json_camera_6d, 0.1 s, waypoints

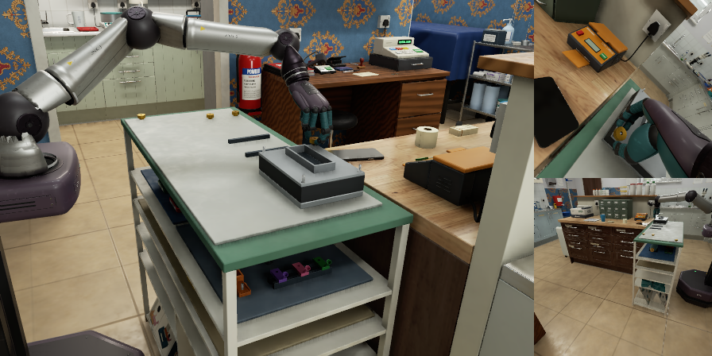R 117 -102 1121, -2 91 41, 59 34 -73, 25, tips 13 26 124, 24 66 125, 6 67 125, -10 43 56, -22 42 51. Base. Camera 1294, 2 -92 -40
{"arm": {"position": [0.117, -0.102, 1.121], "rotation": [0.805, -0.227, 0.548, 0.593, 0.339, -0.730], "gripper": 0.025, "thumb": [0.013, 0.026, 0.124], "index": [0.024, 0.066, 0.125], "middle": [0.006, 0.067, 0.125], "ring": [-0.010, 0.043, 0.056], "little": [-0.022, 0.042, 0.051]}, "base": [0.000, 0.000, 0.000]}

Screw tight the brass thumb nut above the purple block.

{"arm": {"position": [0.117, -0.101, 1.121], "rotation": [0.379, -0.365, 0.850, 0.925, 0.167, -0.341], "gripper": 0.033, "thumb": [0.014, 0.024, 0.124], "index": [0.024, 0.071, 0.125], "middle": [0.006, 0.071, 0.126], "ring": [-0.010, 0.040, 0.061], "little": [-0.021, 0.040, 0.056]}, "base": [0.000, 0.000, 0.000]}
